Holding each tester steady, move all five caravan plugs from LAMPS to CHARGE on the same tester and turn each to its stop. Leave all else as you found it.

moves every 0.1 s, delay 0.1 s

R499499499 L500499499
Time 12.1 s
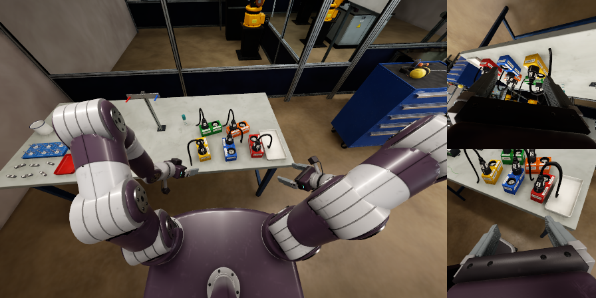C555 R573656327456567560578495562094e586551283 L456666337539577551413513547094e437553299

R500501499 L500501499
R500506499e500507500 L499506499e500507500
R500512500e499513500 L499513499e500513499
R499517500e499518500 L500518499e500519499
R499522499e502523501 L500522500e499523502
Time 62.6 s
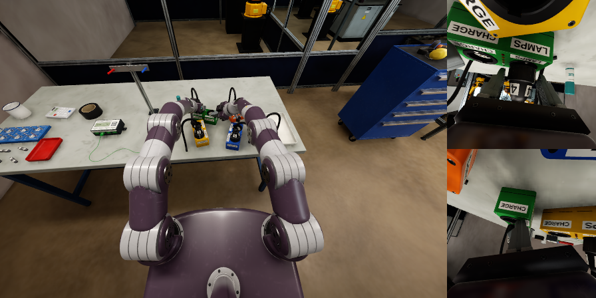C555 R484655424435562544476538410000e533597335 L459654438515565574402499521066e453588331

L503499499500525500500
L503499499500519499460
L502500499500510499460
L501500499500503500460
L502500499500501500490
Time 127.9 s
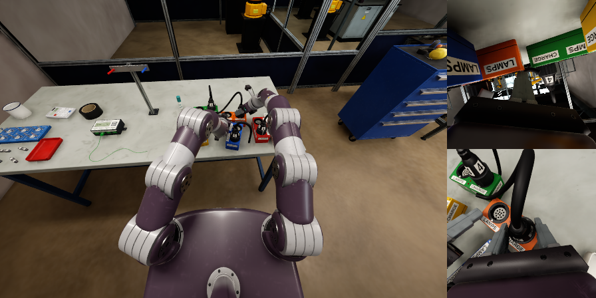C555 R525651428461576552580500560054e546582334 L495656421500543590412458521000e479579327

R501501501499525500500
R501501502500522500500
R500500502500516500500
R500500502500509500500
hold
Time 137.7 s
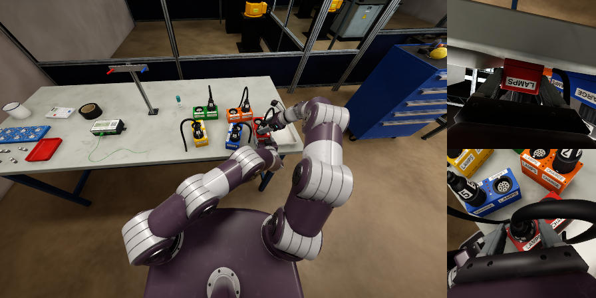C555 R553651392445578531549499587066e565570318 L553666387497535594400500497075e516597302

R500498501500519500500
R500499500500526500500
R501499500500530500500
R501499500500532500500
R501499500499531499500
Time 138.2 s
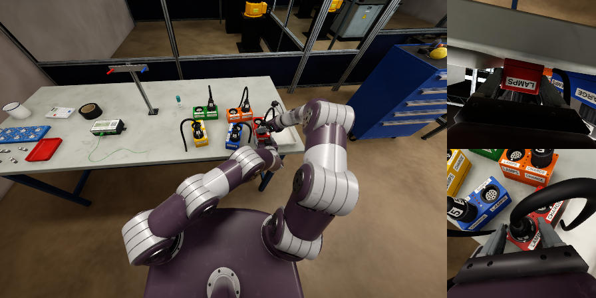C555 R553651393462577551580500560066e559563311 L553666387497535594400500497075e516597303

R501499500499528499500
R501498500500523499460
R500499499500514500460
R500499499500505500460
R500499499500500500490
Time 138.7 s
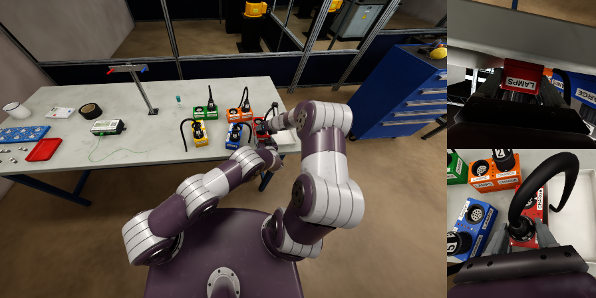C555 R554651393484577561597501524054e554560307 L553666387498534594400500498075e516597302

R499499499500498500490
R499498499500492500490
R498498499500484500500
R498498499501478500500
R497498499501475500500
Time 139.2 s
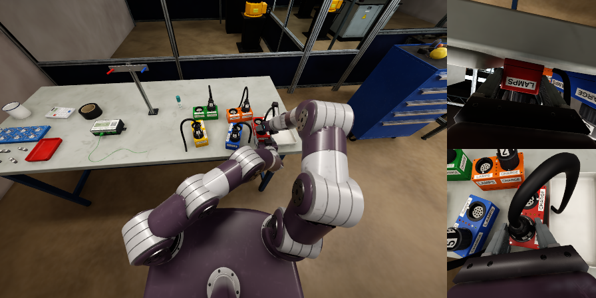C555 R554651393475578558592501539054e557561309 L553666387497534594400500497075e516597302

R497497499501474500500
R497497498501474500500
R497497498501477500500
R498497498501480500500
R498496498501481500500
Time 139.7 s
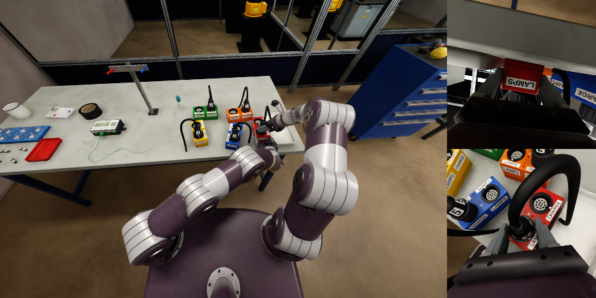C555 R553650392453578542567500575054e563566315 L553666387497535594400499497075e516597302

R498495498501482501500
R498494498501486501500
R498493498501489501500
R498493497501490501500
R499493497501492501500
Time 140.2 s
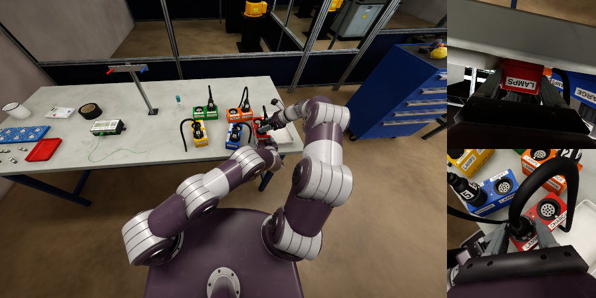C555 R552650392444578528544500590054e566570319 L553666386496534594400499496075e516597302

R499496499501499500500
R499498499500505500500
hold
hold
hold
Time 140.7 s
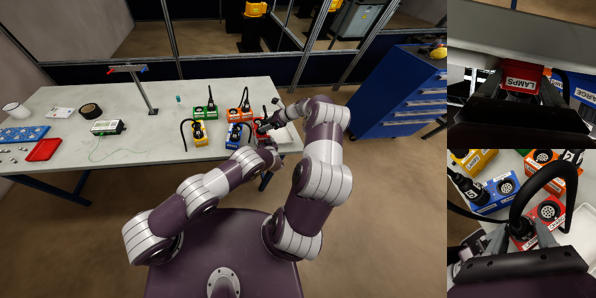C555 R553648392444578528544499590054e566570319 L553666387497535594400499497075e516597302

R499494499
R499489500
R499487502
R498488507
R498491517
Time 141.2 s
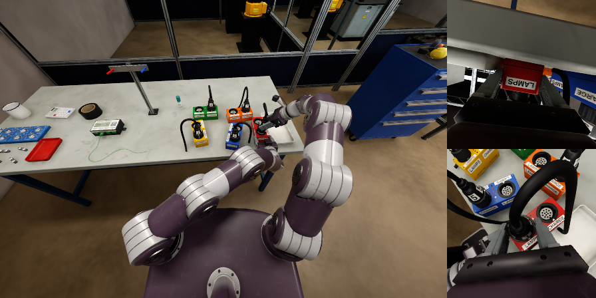C555 R553644394444578528544499590054e565569319 L553666387497535594400499497075e516597302

R498495525
R498497531
R498500531
R498502525
R498503518
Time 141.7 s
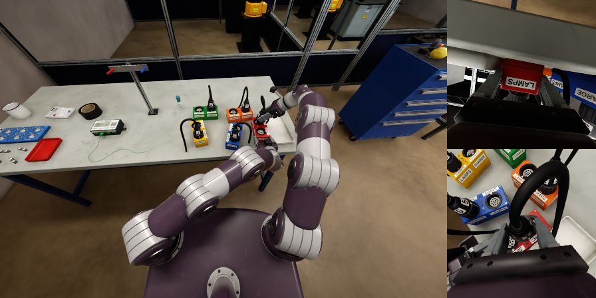C555 R552644408444578527544500590054e566581328 L553666387497535594400499497075e516597302

R498503511
R499503506
hold
R499500499
hold
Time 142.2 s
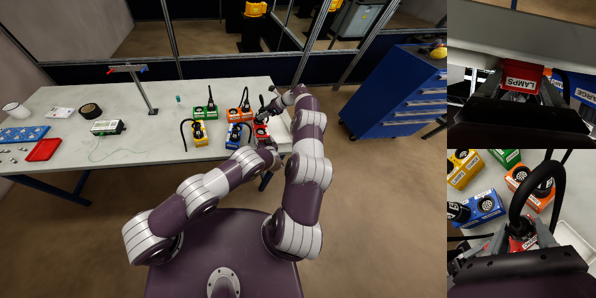C555 R552645412444578528544499590054e566586331 L553666387497535594400499497075e516597302

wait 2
R498500499
R498501500
R498503500
R498504499
R498504498
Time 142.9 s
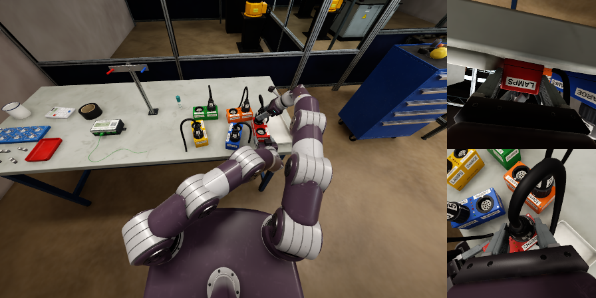C555 R552647412444578528544499590054e566587331 L553666387497535594400499497075e516597302

R499505499
R499505499
R499505499
R499505499
R499504499
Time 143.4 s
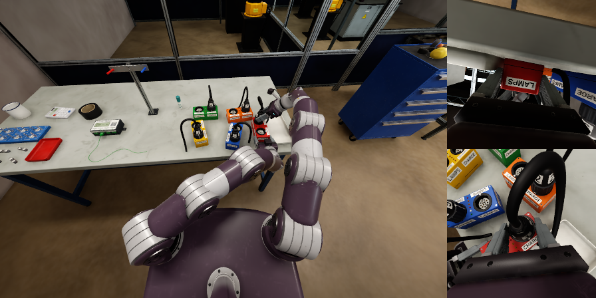C555 R552650412444578528544500590054e566588332 L553666387497535594400499497075e516597302

R499504499
hold
hold
R499502500500507499500
R499501500500515499500
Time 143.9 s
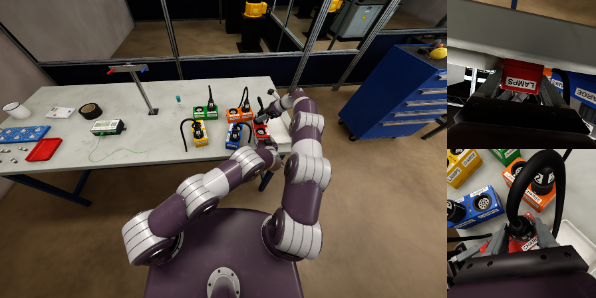C555 R552650413444577530548500588054e566587331 L553666387497535594400499497075e516597303

R499501500500521499500
R500501501500523499500
R500501501499525500500
R501501500499525500500 L500499498
R501501500499525500500
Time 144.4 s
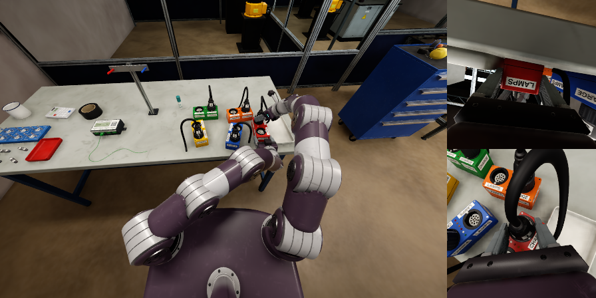C555 R552650413459577550577500563054e562576325 L553666387497534594400500497075e516597303

R500501500499525499500
R500501500499522500500
R500501500499518500500 L499499498500500500500
R500500500499510500500
R500501500499504500512
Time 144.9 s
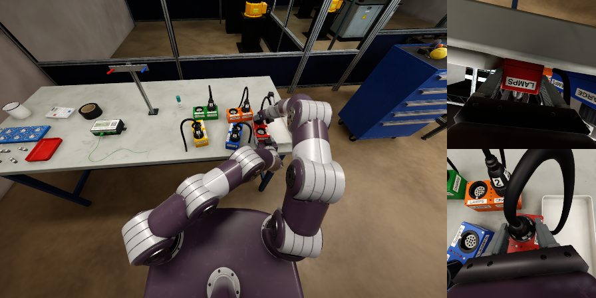C555 R553651413482577561596500529054e555568321 L553666387498534594400500497075e516597303

hold
R499500500 L500499498
hold
R498498499500498500500
R498498499500488500500
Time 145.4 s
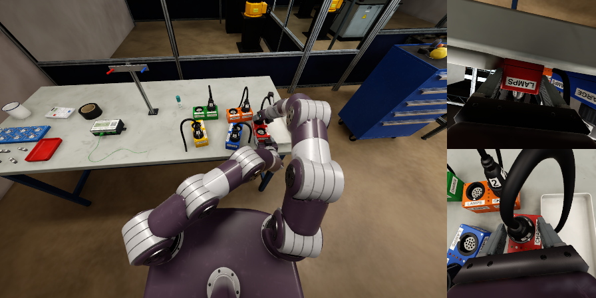C555 R553651413482578560596500529066e555569321 L553666387497534594400500497075e516597302

R498499498500476500500
R498499498501467500500
R497498498501462501500
R497499497500464501500
R498499497500470501460
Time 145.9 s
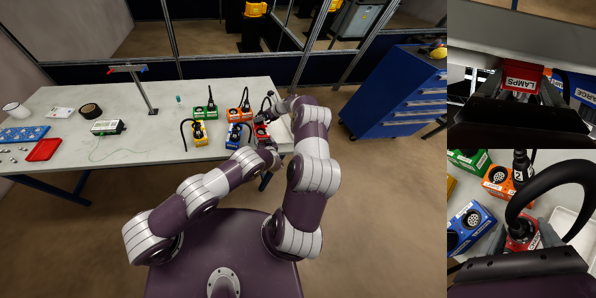C555 R552651413452578541565500576066e563580327 L553666387497534594400500497075e516597302

R499499497501482500460
R500499498501494500460
R499500498500499500490
R499500499500501500490
R499500499501508500490
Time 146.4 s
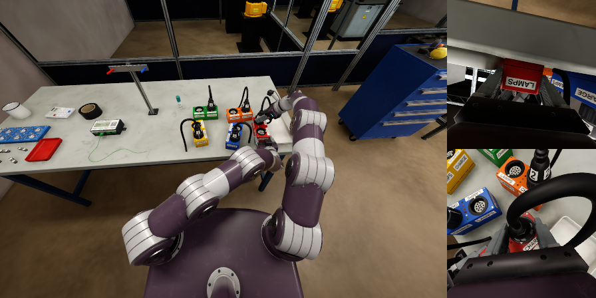C555 R552651412447578533553500585054e565585330 L553666387498534594400500497075e516597302

R500500500501516500500
R500501500500522500500
R500501500500525499500
R500501500500526500500
R501501500499526500500
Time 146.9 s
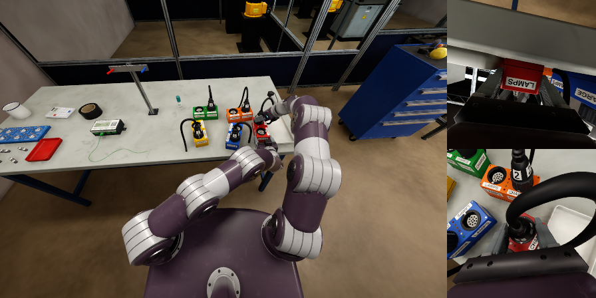C555 R552652413463577552582500557054e560574324 L553666387498534594400500497075e516597302

R501501500499527500500
R501501500499527500500
R500501500499525500500
R500500500499521500500
R499500499499513501500
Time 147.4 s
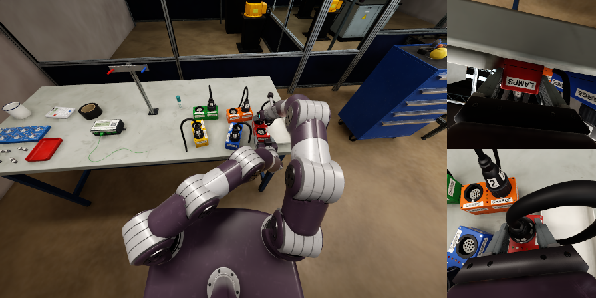C555 R553652414489577563598500518054e553568321 L553666387498533594400501498075e516597303

R499499499
L499499499
hold
R499499499500505500500
R499499499499509500500
R500500498499512501500
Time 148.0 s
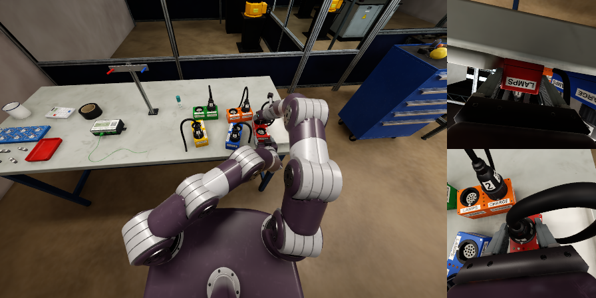C555 R553652414491577563599500514054e552567322 L553666387499534594400500499075e516597302

R499500498500510501500
hold
hold
hold
R499500497499497502500
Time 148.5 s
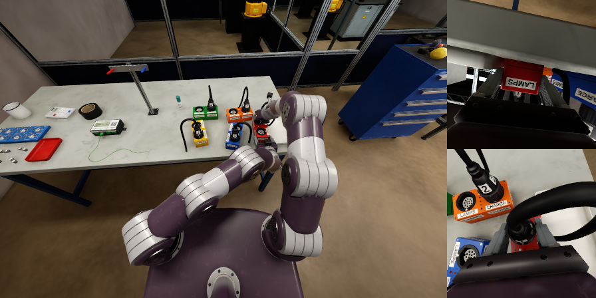C555 R554652414496577563600499507054e551566322 L553666387499534594400500498075e516597302

R498500497499488502500
R497499497500479501500
R497498498500473500500
R497498498500471500500
R497498498500471500500
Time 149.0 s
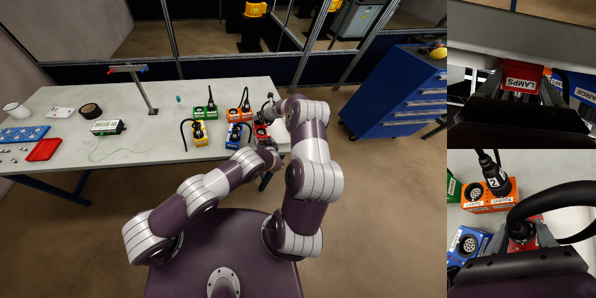C555 R553652414478577559594500534054e556571322 L553666387497534594400499497075e516597302

R497498498500471501500
R498498497500473501500
R498498497500476501500
R498499497500480501500
R498499498500488501500
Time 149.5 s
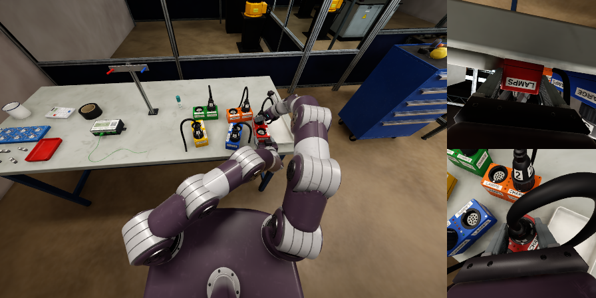C555 R552651413454578543568500573054e563580327 L553666386497534594400499497075e516597302

R499499498500496501512
hold
hold
hold
R499498499500501500500
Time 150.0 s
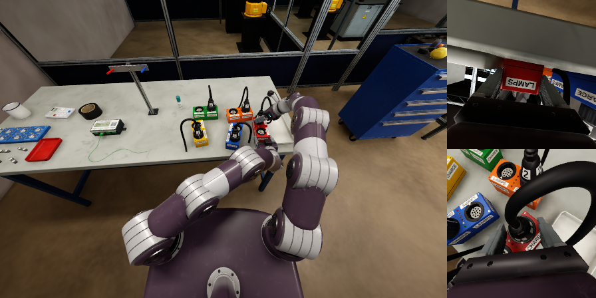C555 R552651413451577540564500577066e564581327 L553666387497534594400500497075e516597302

R499499499500509500500
R499499500500519500500
R500499500500527499500
R501498500500531499500
R501498500500532499500
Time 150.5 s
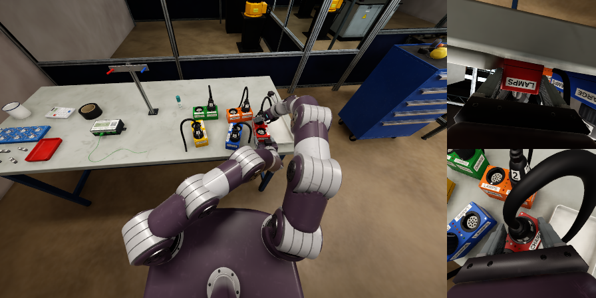C555 R552651413465577553584500554066e558572323 L553666387497534594400500497075e516597302

R501499500500532499500
R501499499499529499500
R501498499500524499460
R500498500501514500460
R499499499500505500460
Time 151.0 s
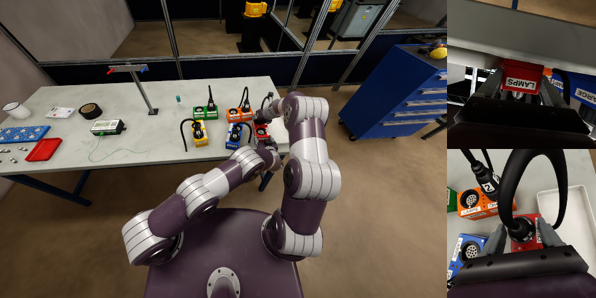C555 R553651413495578563600501506054e551565321 L553666387497534594400500497075e516597302

R499499499500501500490
R499499499500499500490
R499499499500492500490
R498498499500483500500
R497498499500476500500
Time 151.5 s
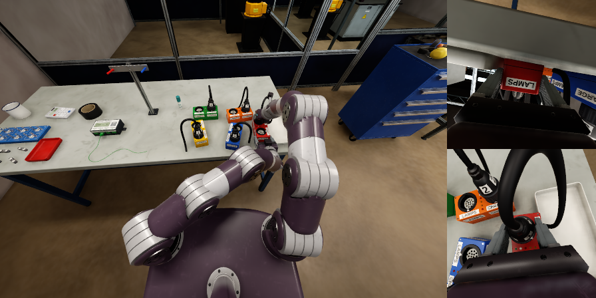C555 R553651413492578562599501512054e553567321 L553666387498534594400500497075e516597302

R497498499501473500500
R497497498501471500500
R497497498501471500500
R498498498501471500500
R498498498501472500500
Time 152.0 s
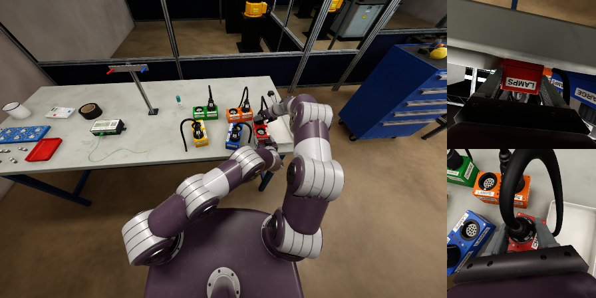C555 R552651413463578550581500559054e561575324 L553666387497534594400500497075e516597302

R498498498502475501500
R498498498502479501500
R498499498501488500500
R499500499501496500500
hold
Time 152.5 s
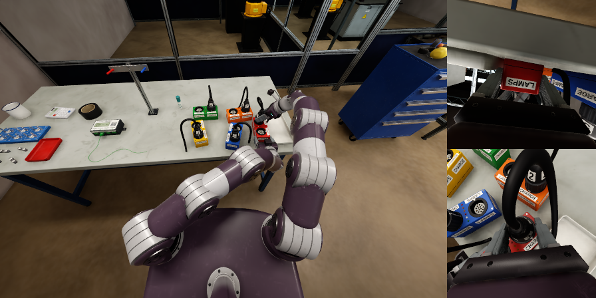C555 R552650412448578535555500583054e565583329 L553666387497535594400499497075e516597302

R499499499
R499499499500500500500
R499499499500504500500
R499499500500508500500
R499499499500507500500
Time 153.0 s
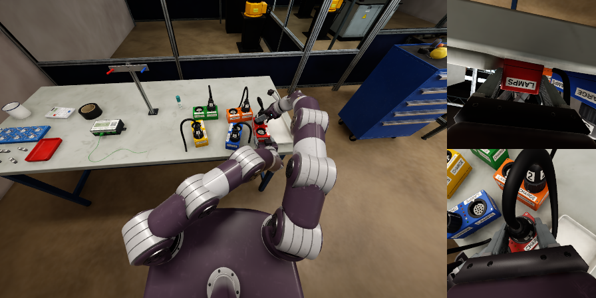C555 R552650412449578537559500581054e564583329 L553666387497535594400499497075e516597302

R499499499
hold
hold
R499496499
R499493499
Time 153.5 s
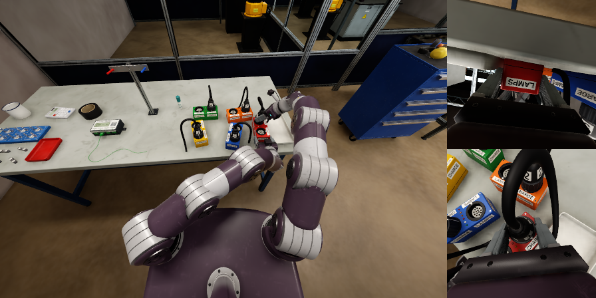C555 R552650412451578539562500578054e564581328 L553666387497535594400499497075e516597302

R499492499
R499493499
R498495499
R498498499
R499501499
